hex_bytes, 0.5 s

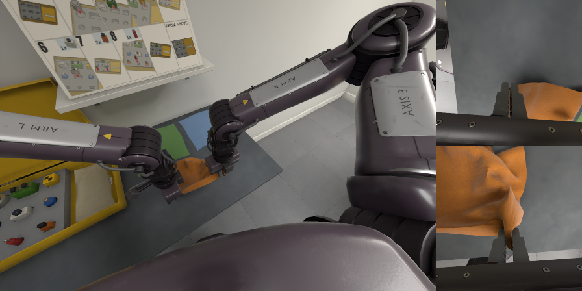R 14 513 264, 0 100 0, 86 0 51, 9. L -154 521 185, 0 100 0, -52 0 86, 3. Base. Head -15 52. Camera 599, 0 79 61, 100 0 0

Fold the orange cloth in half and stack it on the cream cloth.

65A8049A3800800800F0A80766B983800800800F5E800800800800800
